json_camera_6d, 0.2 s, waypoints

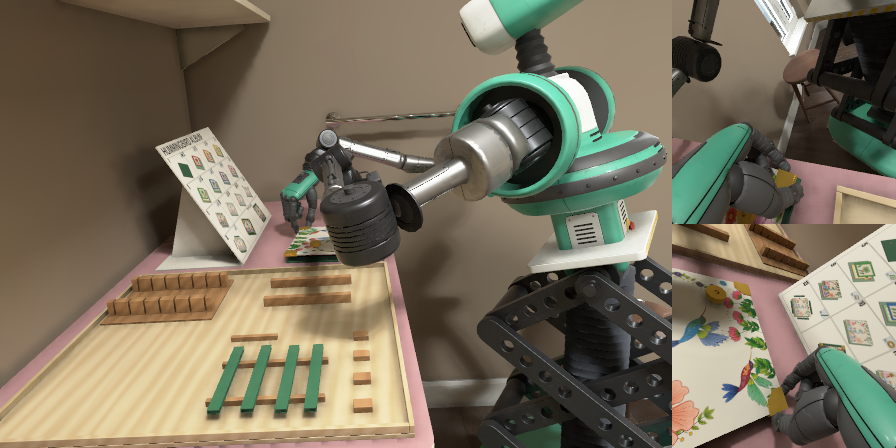R -81 8 1391, 7 96 26, -78 22 -59, 9, tips 10 30 124, 15 65 126, 6 44 74, -10 40 66, -22 39 60. L 95 52 1180, 7 96 26, -78 21 -59, 8, tips 20 -30 125, 16 -63 126, 6 -43 75, -10 -40 66, -22 -39 60. Base. Camera 385, -7 -96 -26
{"right": {"position": [-0.081, 0.008, 1.391], "rotation": [0.625, 0.162, -0.763, -0.777, 0.221, -0.589], "gripper": 0.009, "thumb": [0.010, 0.030, 0.124], "index": [0.015, 0.065, 0.126], "middle": [0.006, 0.044, 0.074], "ring": [-0.010, 0.040, 0.066], "little": [-0.022, 0.039, 0.060]}, "left": {"position": [0.095, 0.052, 1.180], "rotation": [0.625, 0.158, -0.764, -0.777, 0.213, -0.592], "gripper": 0.008, "thumb": [0.020, -0.030, 0.125], "index": [0.016, -0.063, 0.126], "middle": [0.006, -0.043, 0.075], "ring": [-0.010, -0.040, 0.066], "little": [-0.022, -0.039, 0.060]}, "base": [0.000, 0.000, 0.000]}

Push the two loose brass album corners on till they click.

{"right": {"position": [-0.075, 0.009, 1.385], "rotation": [0.629, 0.155, -0.762, -0.774, 0.223, -0.593], "gripper": 0.000, "thumb": [0.017, 0.034, 0.123], "index": [0.016, 0.059, 0.124], "middle": [0.006, 0.044, 0.074], "ring": [-0.010, 0.040, 0.066], "little": [-0.022, 0.039, 0.060]}, "left": {"position": [0.088, 0.051, 1.186], "rotation": [0.629, 0.165, -0.760, -0.775, 0.213, -0.595], "gripper": 0.000, "thumb": [0.013, -0.033, 0.124], "index": [0.016, -0.061, 0.125], "middle": [0.006, -0.043, 0.075], "ring": [-0.010, -0.040, 0.066], "little": [-0.021, -0.039, 0.060]}, "base": [0.000, 0.000, 0.000]}
